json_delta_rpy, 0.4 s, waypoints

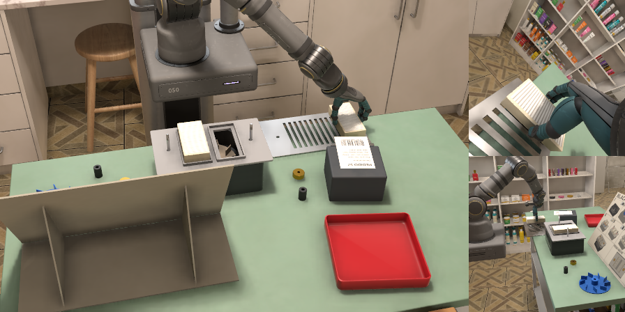R 383 369 818, 0 -1 -100, 0 100 -1, 51, tips 13 7 105, 20 70 105, 5 71 105. Base. Camera 1562 -183 1748, -75 16 -64, 22 98 0

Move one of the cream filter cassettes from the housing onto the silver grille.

{"arm": {"position": {"x": 0.3, "y": 0.5, "z": -11.9}, "rotation": {"roll": 0.1, "pitch": -0.3, "yaw": 0.0}, "grip": 0.45, "thumb": {"thumb_x": 0.7, "thumb_y": 14.0, "thumb_z": -1.0}, "index": {"index_x": -0.6, "index_y": -7.4, "index_z": -0.5}, "middle": {"middle_x": -0.1, "middle_y": -7.3, "middle_z": -1.0}}}
